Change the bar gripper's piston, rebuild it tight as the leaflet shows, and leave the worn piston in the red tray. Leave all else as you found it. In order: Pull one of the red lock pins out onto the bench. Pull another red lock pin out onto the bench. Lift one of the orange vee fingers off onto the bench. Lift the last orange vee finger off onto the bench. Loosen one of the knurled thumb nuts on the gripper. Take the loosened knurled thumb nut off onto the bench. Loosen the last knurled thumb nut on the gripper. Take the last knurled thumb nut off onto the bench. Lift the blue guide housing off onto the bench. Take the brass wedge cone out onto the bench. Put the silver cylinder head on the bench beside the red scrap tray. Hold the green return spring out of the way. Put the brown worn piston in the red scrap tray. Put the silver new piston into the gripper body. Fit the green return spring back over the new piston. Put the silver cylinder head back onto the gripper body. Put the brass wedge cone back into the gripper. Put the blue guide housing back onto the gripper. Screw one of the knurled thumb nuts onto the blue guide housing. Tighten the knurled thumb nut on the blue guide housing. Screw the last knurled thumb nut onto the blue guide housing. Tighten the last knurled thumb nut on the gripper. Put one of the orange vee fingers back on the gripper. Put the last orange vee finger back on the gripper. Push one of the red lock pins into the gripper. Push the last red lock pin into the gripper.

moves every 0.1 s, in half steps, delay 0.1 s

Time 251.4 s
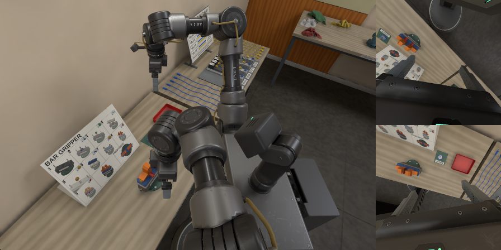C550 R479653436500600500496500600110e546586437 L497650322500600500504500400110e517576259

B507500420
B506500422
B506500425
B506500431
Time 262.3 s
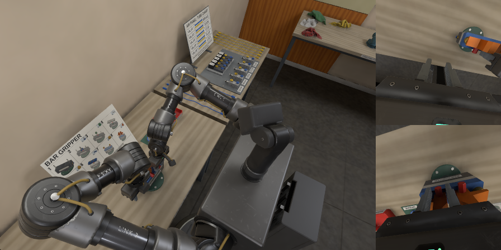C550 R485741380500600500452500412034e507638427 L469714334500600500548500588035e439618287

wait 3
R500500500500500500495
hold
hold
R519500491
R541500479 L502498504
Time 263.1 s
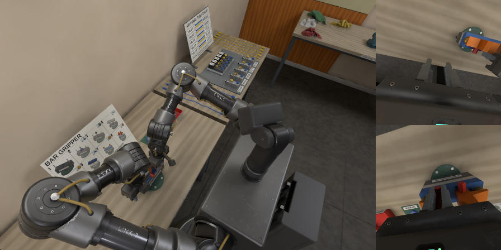C550 R485741380500600500452500412015e507638427 L469714334500600500548500588035e439618287

R556500470 L507494520
R562500472 L513492543
R558508496 L521500577
R550522527 L527512604
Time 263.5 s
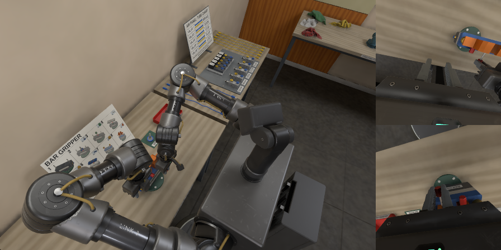C550 R496741374500600500452500412015e506639425 L470713338500600500548500588035e440618291

R546546561e524532555 L530522614e535516608
R548566583e535552574 L529524608e539518598
R546578587e544568581 L524524583e531520574
R541576579e547570575 L515520551
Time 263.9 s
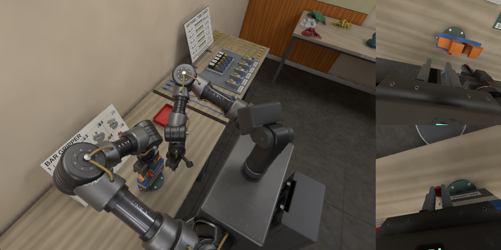C550 R506750385500600500452500412015e510646435 L476717361500600499548501588035e447621313

R530562556e538556554 L508514524
R518544535 L503510508
R509526517 L500506502
R505514508
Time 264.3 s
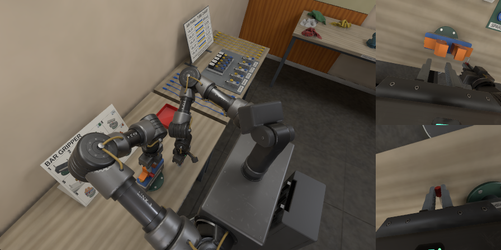C550 R513764399500600500452500412015e518658448 L478720368500600500548500588035e450624320

hold
hold
hold
hold
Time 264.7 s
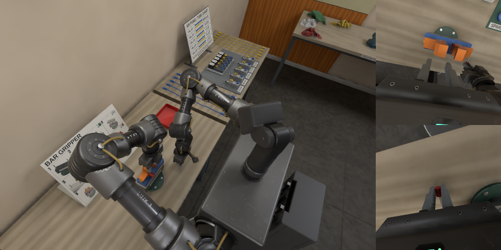C550 R513766400500600500452500412015e519660449 L479721368500600500548500588035e450624321

R500504500 L500516500
R500510500e507522508 L500532500500498500500
R500514500e511534511 L500546500
R500516500 L500550500
R500514498 L500554498
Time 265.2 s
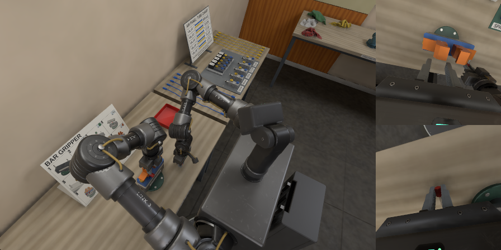C550 R513767400500600500452500412015e521664450 L478726368500600500547500588035e449629322

R500510498 L500550498
R500506498 L500542500
R500504500 L502534500
R500504502 L500522500
